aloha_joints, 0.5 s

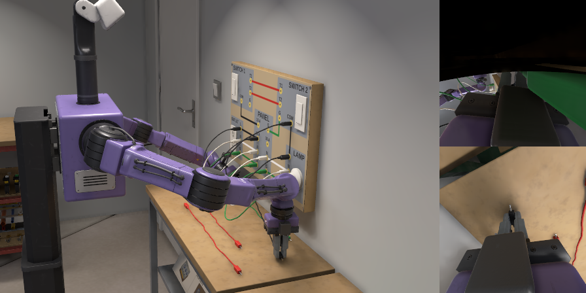R joints 74 45 89 79 54 90 -72, 571 -268 845, 1 0 -100, -99 16 -1, 12. L joints 58 42 99 47 144 64 -138, 652 241 851, 38 -84 -37, 92 32 22, 12. Torso joints 787. Camera -63 -1507 1563, 32 91 -27, 94 -33 2
[1.005, 0.728, 1.721, 0.824, 2.521, 1.113, -2.409, 0.13, 1.287, 0.783, 1.561, 1.372, 0.942, 1.574, -1.262, 0.13, 0.787]

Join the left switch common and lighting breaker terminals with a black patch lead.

[0.814, 1.079, 1.843, 1.314, 2.577, 1.053, -2.417, 0.00, 1.283, 0.952, 1.575, 1.722, 0.876, 1.634, -1.130, 0.00, 0.787]
